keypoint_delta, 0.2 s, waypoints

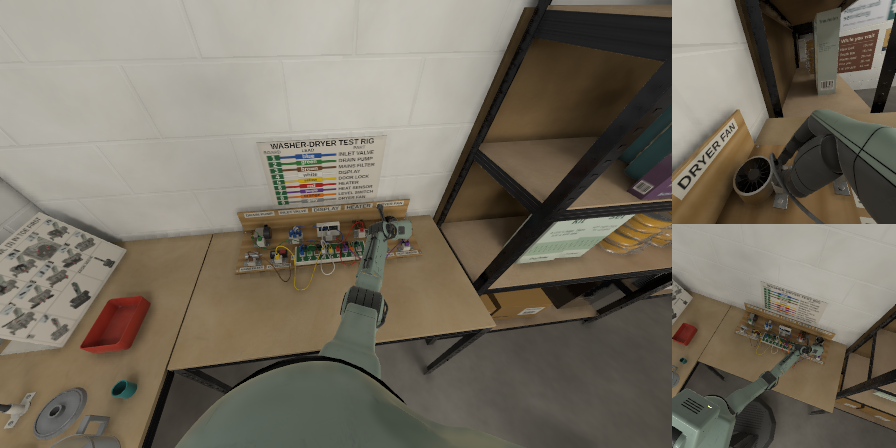R 284 773 739, -1 71 70, 100 2 0, 1, tips 19 42 148, 22 71 150, 9 54 75, -14 51 67. Base. Head -17 46. Camera 1667, 0 72 70, 100 0 0

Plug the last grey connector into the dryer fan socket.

R500505500504500500495500500t503523492i504478491m500500500r500500500
